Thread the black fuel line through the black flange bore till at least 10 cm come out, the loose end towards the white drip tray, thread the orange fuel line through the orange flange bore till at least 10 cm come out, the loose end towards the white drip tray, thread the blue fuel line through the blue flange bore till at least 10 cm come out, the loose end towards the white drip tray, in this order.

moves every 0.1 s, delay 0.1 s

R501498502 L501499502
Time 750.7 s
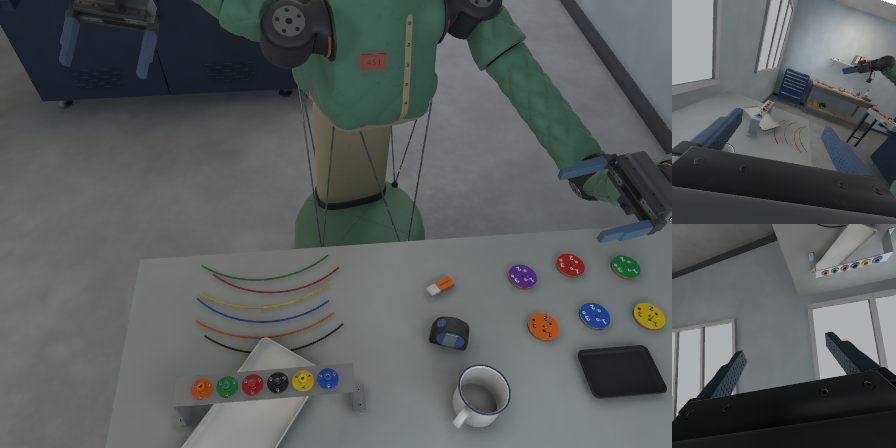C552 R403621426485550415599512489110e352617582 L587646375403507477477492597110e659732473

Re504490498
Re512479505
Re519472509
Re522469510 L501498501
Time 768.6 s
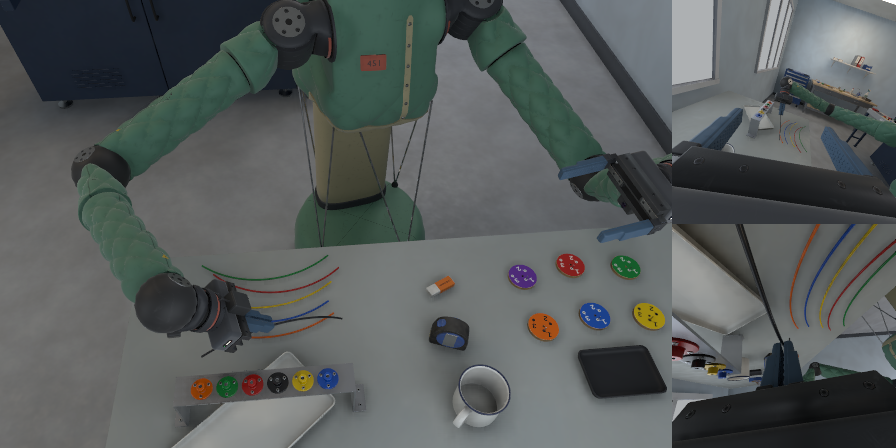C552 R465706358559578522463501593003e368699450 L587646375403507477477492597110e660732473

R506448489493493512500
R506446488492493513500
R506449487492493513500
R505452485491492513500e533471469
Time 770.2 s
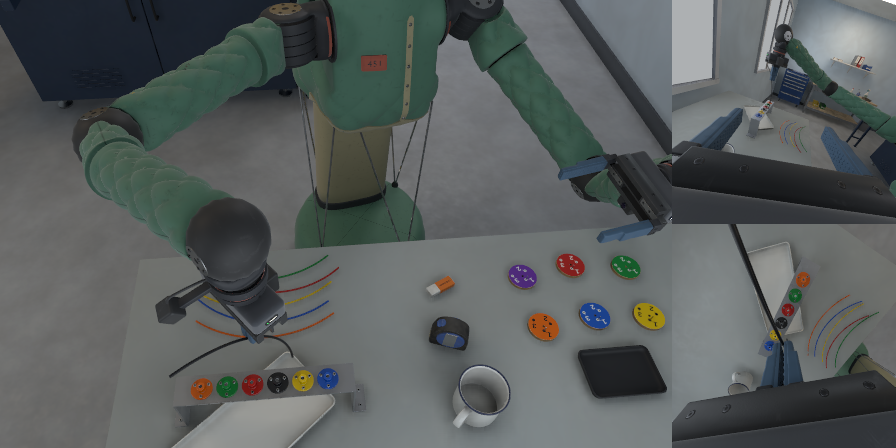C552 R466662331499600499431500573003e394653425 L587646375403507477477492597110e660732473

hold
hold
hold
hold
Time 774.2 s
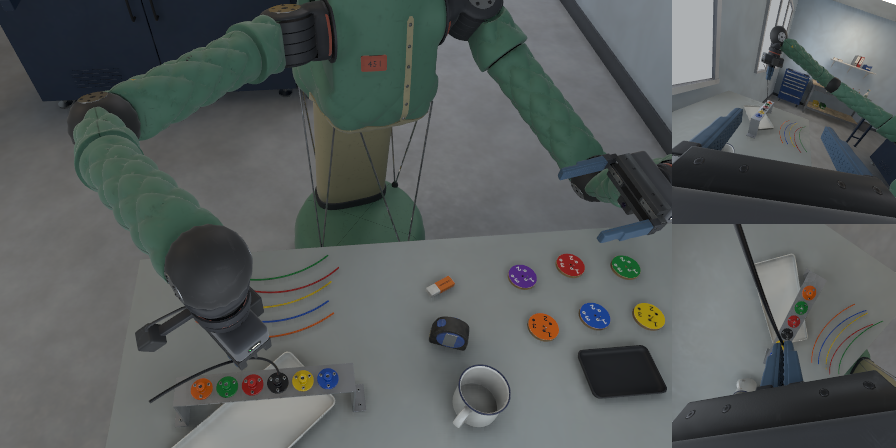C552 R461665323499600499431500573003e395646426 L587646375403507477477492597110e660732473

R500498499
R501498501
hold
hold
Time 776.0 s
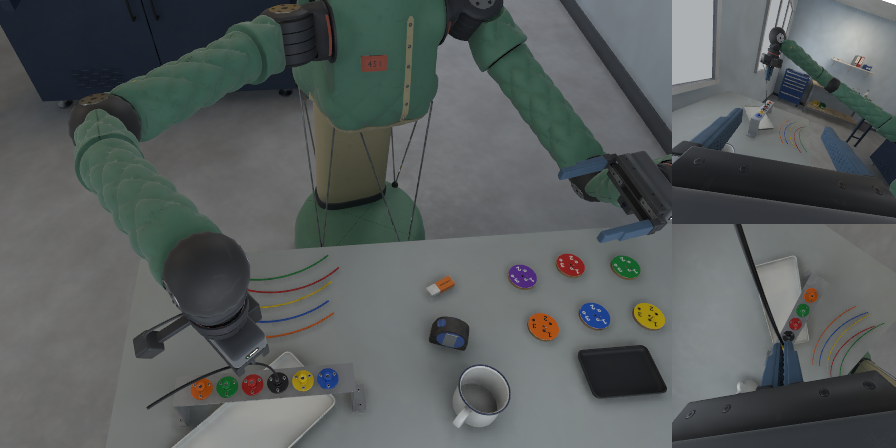C552 R461666322499600499431500573003e395646426 L587646375403507477477492597110e660732473

R500502502
R500501502
R500501502
R501500502
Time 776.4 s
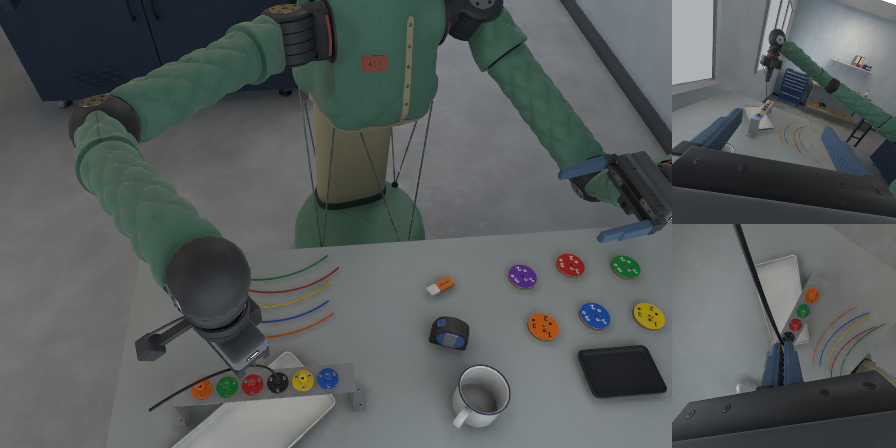C552 R460668322499600499431500573003e395647426 L587646375403507477477492597110e660732473

hold
hold
hold
R503501505498500503500
R506505509495500505500
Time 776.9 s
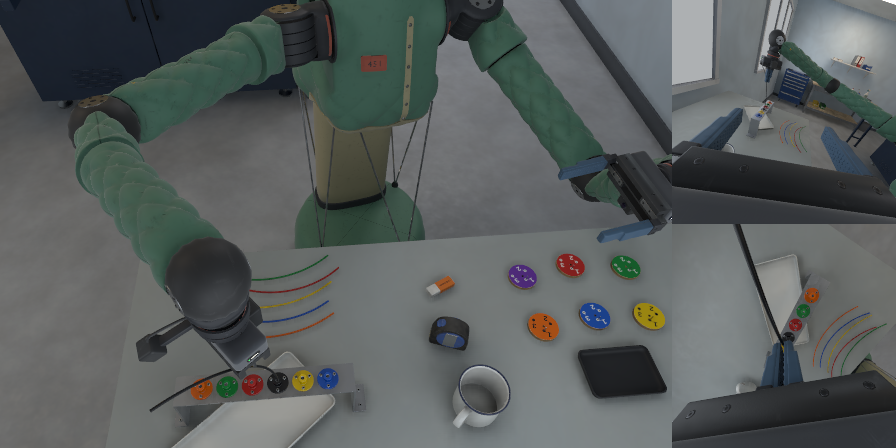C552 R461668322499600499431500573003e394647426 L587646375403507477477492597110e660732473

R509512511493500507500
R511518512491500509500
R514526513489500511500
R515529513488500512500
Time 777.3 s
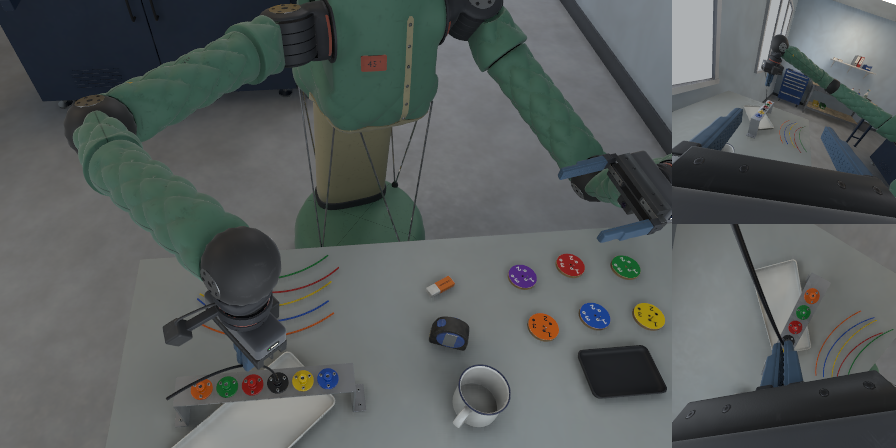C552 R464674326488599489431500573003e392649428 L587646375403507477477492597110e660732473

R515530514487500513500
R514529514488500513500
R510524511490500511500
R507520507491500509500e508503494
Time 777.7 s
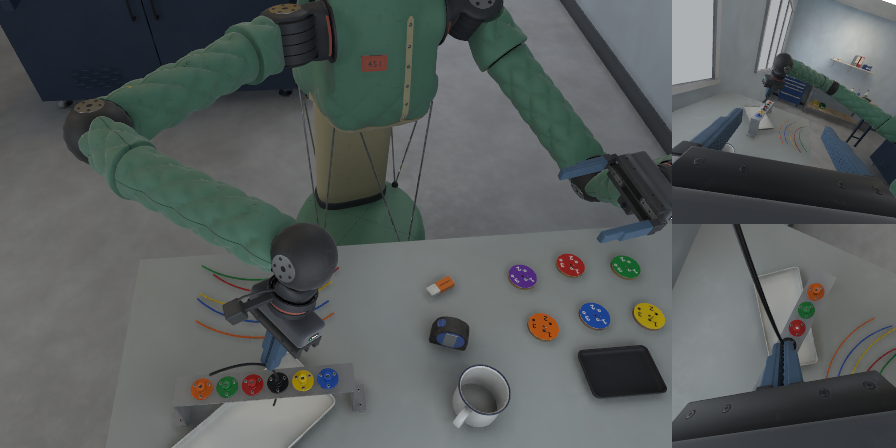C552 R470687331470591472431500573003e390652428 L587646375403507477477492597110e660732473

R504517505493500507500
R503514504494500506500
R502514503495500505500
R502513502495500505500
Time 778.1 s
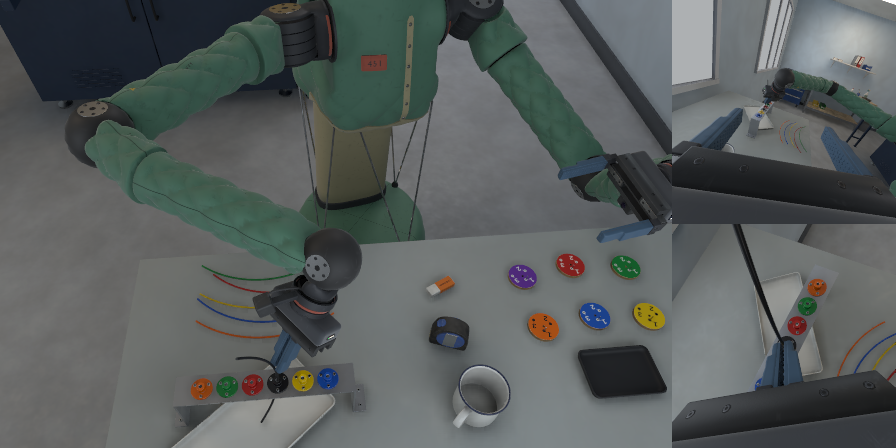C552 R472695333460583462431500573003e390652428 L587646375403507477477492597110e660732473

R501509502
hold
hold
hold
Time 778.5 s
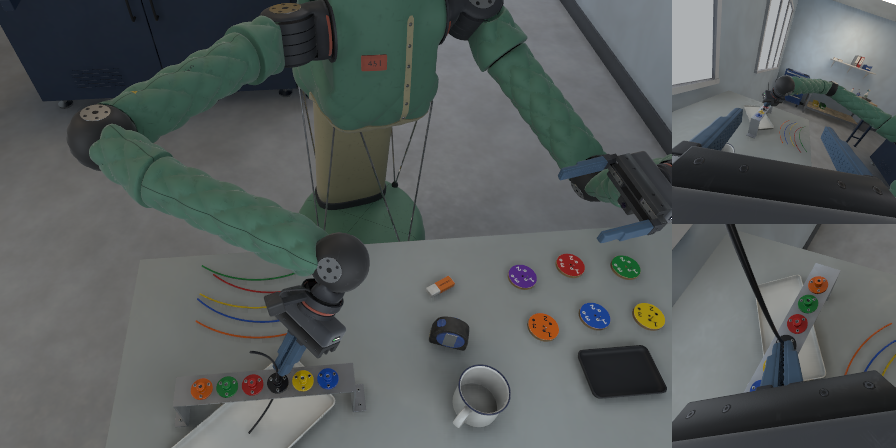C552 R472699333456579458431500573003e391653427 L587646375403507477477492597110e660732473

R500500501501500500519
hold
hold
hold
R501498502
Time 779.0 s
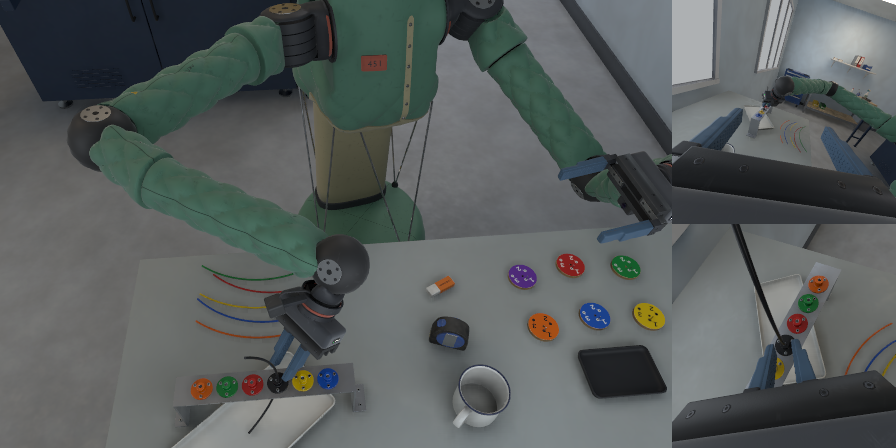C552 R472700333456580459431500573022e391654427 L587646375403507477477492597110e660732473

hold
hold
hold
R511495514500500498500
R520493525501501496500
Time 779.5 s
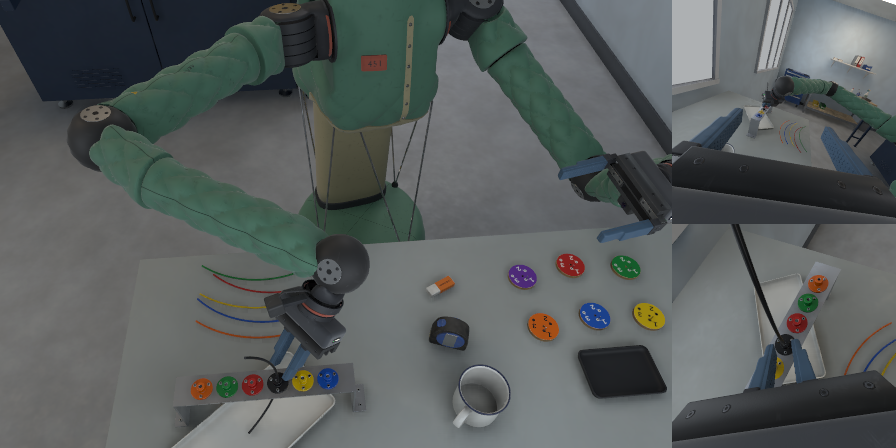C552 R472700334456580459431500573022e391654427 L587646375403507477477492597110e660732473

R513497525503504492500
R500503518506507487500
R491507513507508484500
R491507512506507484500
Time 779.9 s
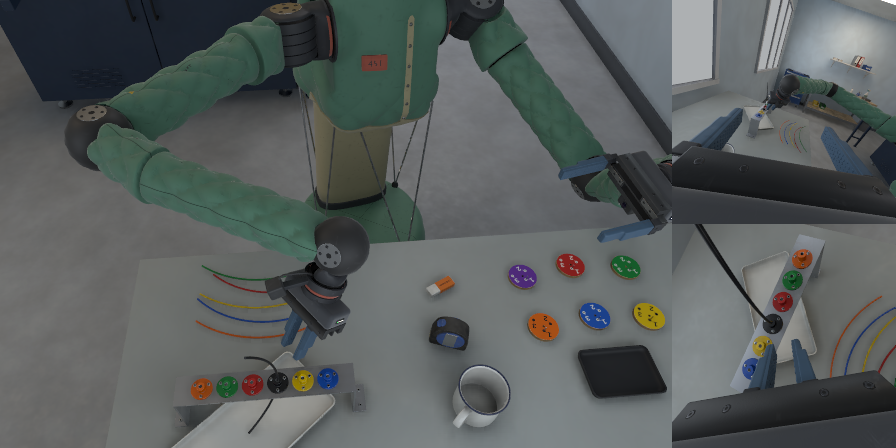C552 R476700343466588466437505577022e389655429 L587646375403507477477492597110e660732473

R491507512506507484500
R492506513507508484500
R493505512507508484500
R492506512507507484500
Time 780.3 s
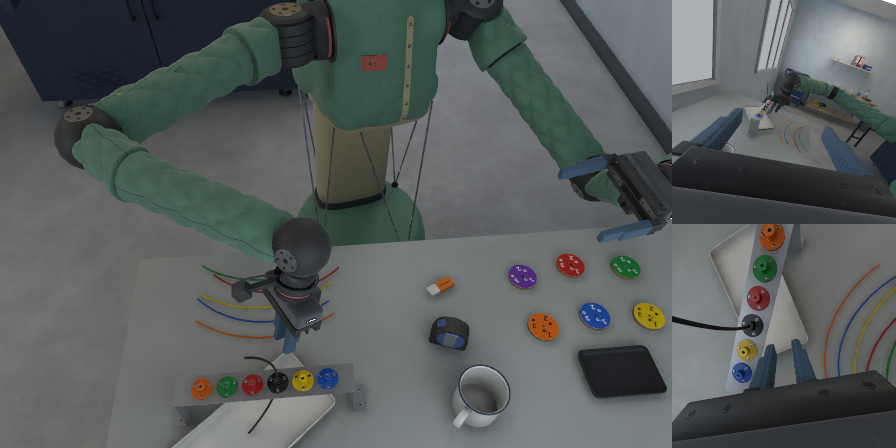C552 R472704347484596477448512585022e380660435 L587646375403507477477492597110e660732473

R492506512506507484500
R492506512506507484500
R492505512506507484500
R492505512507507484500e486507514
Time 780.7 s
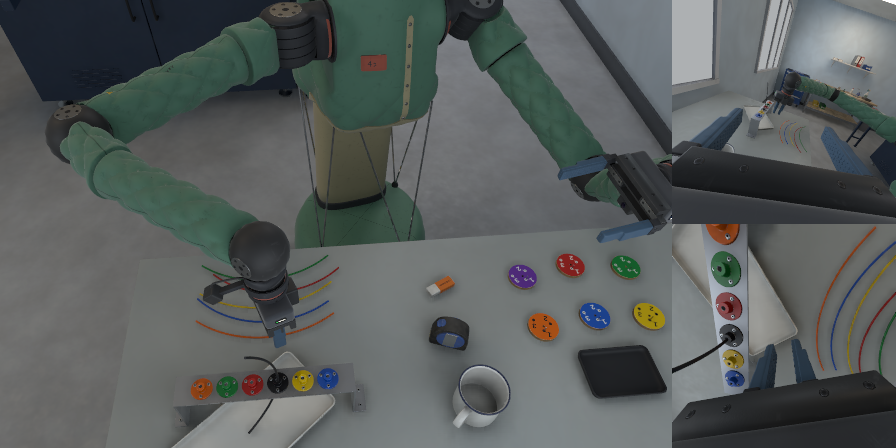C552 R469707352506599486461515591022e372665442 L587646375403507477477492597110e660732473

R492506512507508484500e484509516
R492506511506508484500e486510515
R492508512506507484500e485512516
R492510512507507484500e486513518
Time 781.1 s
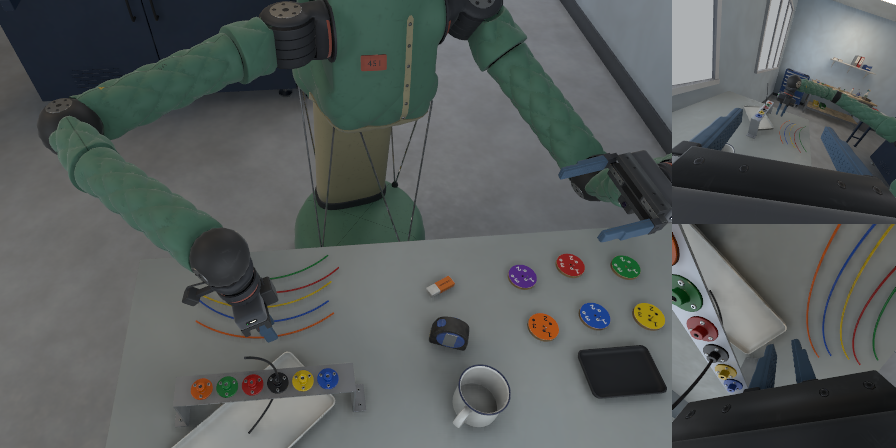C552 R465710357528596493475514596022e364668451 L587646375403507477477492597110e660732473

R493509511507507484500
R492510511506508484500
R492511511506508484500
R492511510506507484500
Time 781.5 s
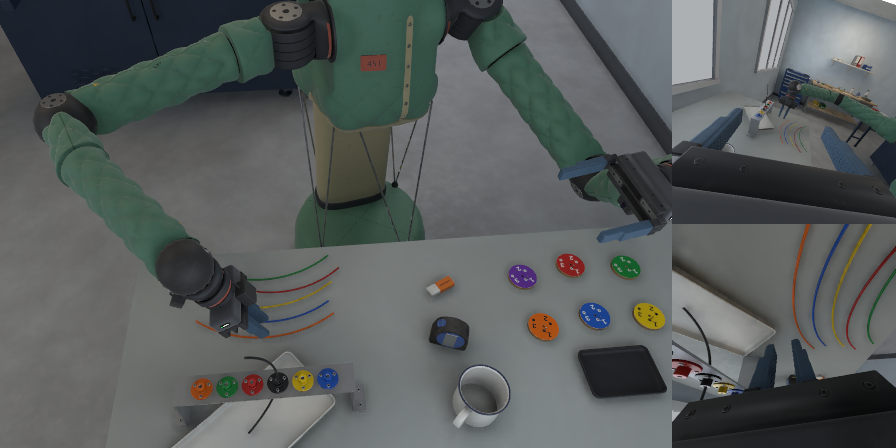C552 R462715361549587497489509599022e356673461 L587646375403507477477492597110e660732473

R492510509506506485500
R493508509505506487500
R495507508504505489500
R495506506503504491500
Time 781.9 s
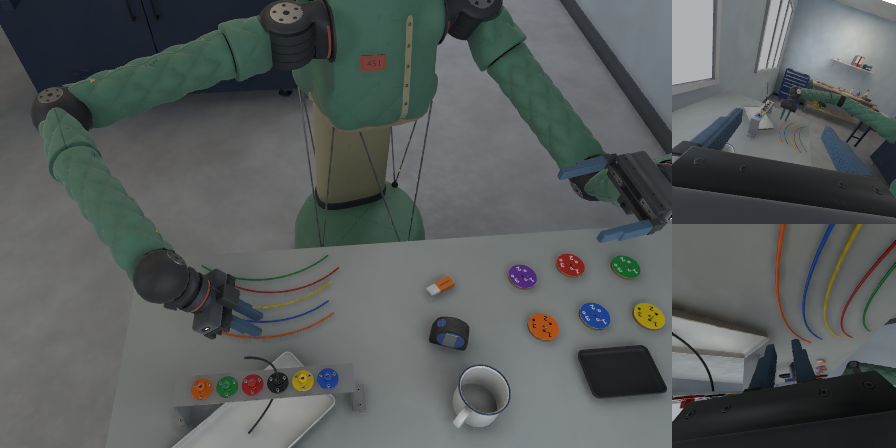C552 R458720365566575498499503600022e350675469 L587646375403507477477492597110e660732473

R498502504502502494500
R499500503502502497500
R500499502501501499500
hold
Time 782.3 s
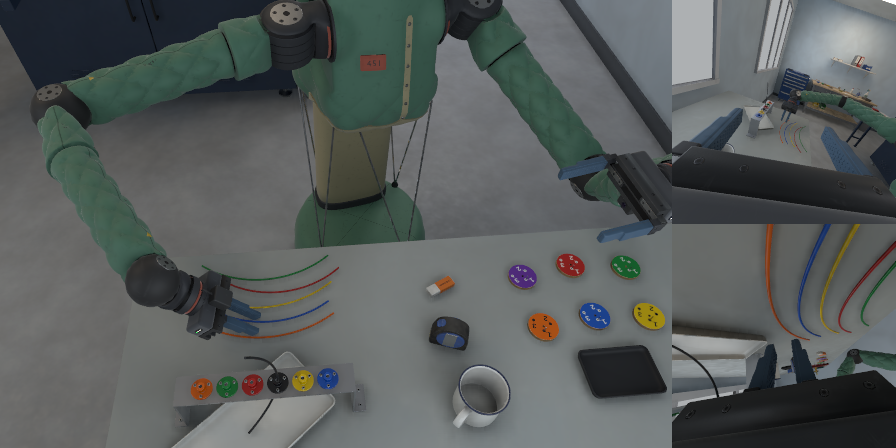C552 R457722366572570498503500600022e348676473 L587646375403507477477492597110e660732473

hold
R499511501
R499523500
R499524501
R500515501
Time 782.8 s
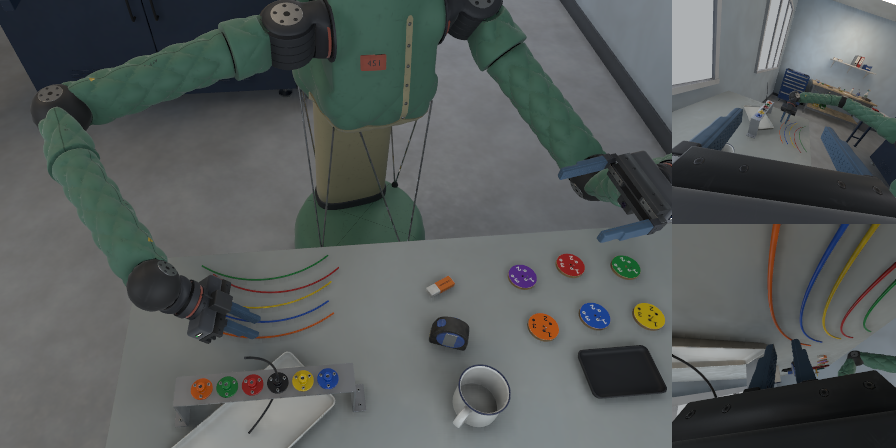C552 R457727366572570498503500600022e348677473 L587646375403507477477492597110e660732473

R500511502
R501508501499500500500
hold
R501502501500500500500
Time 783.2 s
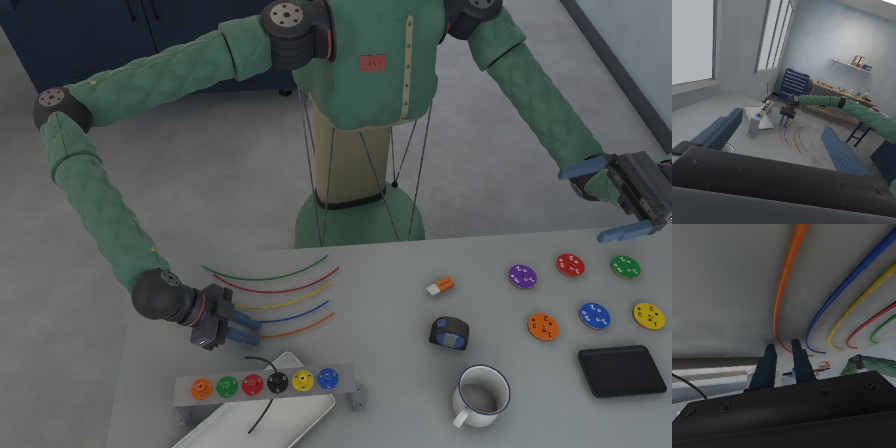C552 R456733366572570498503500600022e349678473 L587646375403507477477492597110e660732473

hold
hold
R501502501500500500484
hold
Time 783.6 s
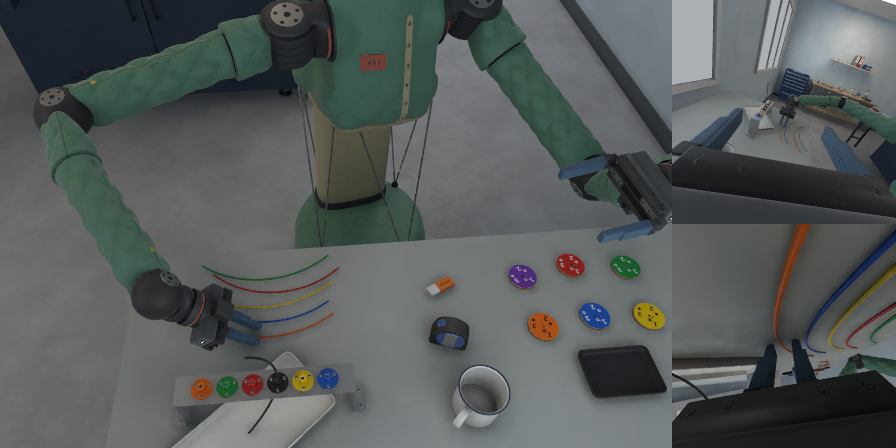C552 R456733366572569498503500600022e349679473 L587646375403507477477492597110e660732473

hold
hold
hold
hold
